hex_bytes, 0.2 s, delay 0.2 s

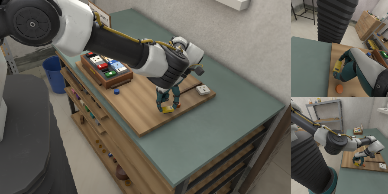R 114 684 697, 8 96 -28, -96 0 -27, 24, tips 15 19 124, 15 74 125, 6 44 69, -10 40 61, -21 39 55. Base. Camera 743, 3 67 74, 100 -4 0

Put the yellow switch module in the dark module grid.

6A28E86427D27C493EE648008008008008008008008017E28028077F17FB80E7F2800800800
